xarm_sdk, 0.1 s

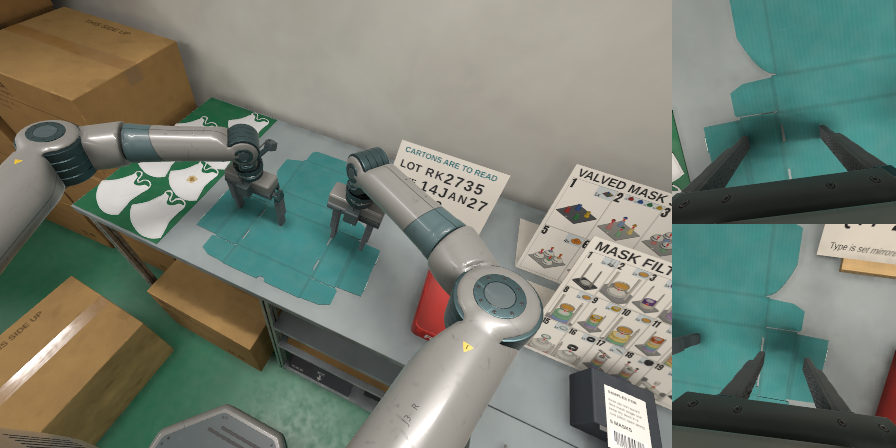R 705 -116 61, 0 6 -100, 0 -100 -6, 70. L 707 156 16, 6 0 -100, -1 -100 0, 128. Base. Camera 244 -236 750, 57 19 -80, 41 -91 7
right.set_servo_cartesian([705.4, -116.2, 61.5, -176.5, 0.0, 0.0])
right.set_gripper_position(465)
left.set_servo_cartesian([707.1, 155.7, 15.7, 180.0, -3.7, -0.5])
left.set_gripper_position(849)
base.move(0.0, 0.0, 0.0)

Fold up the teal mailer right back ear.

right.set_servo_cartesian([705.4, -115.7, 61.0, -176.6, 0.0, 0.0])
left.set_servo_cartesian([672.2, 156.2, 6.7, 180.1, -3.1, -1.5])
left.set_gripper_position(850)
